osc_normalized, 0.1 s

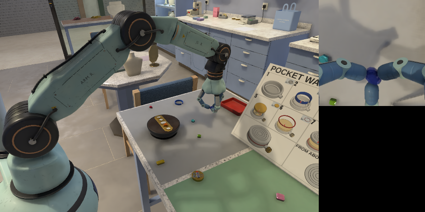R 603 -146 52, 0 0 -100, 39 -92 0, 17, tips 0 -16 132, 15 8 132, -14 8 132. Camera -71 -554 534, 58 64 -51, 72 -69 -5

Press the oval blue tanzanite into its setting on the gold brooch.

[-0.080, 0.039, 0.059, -0.001, 0.002, 0.172, 0.97, 0.000, 0.000, 0.000, 0.000, 0.000, 0.000, 0.000, 0.000, 0.000]
